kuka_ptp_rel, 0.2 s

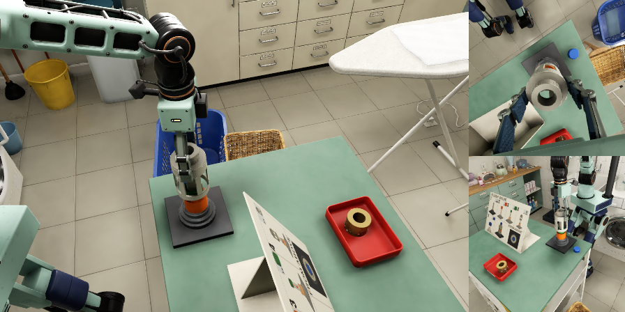R joints -21 20 8 93 -2 67 -151, 466 220 1070, -1 0 -100, 0 100 0, 75. Torso joints 354. Camera 588 -320 1652, -3 69 -73, 100 2 -2

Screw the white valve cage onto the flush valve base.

PTP_REL {A1 0.16, A2 1.20, A3 0.11, A4 1.85, A5 -0.26, A6 -3.03, A7 0.12}
GRIP(62.4)
